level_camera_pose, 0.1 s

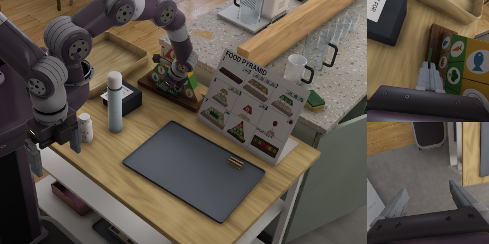R -219 852 820, 0 100 0, 67 0 74, 94. L 20 1217 1571, -30 85 44, 54 -23 81, 4. Base. Camera 1284, 5 66 75, 100 -7 0
R445713455500600500567500574094 L505804643470585544554477581004 B500500500

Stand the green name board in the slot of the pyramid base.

L506805644472584547555474580000
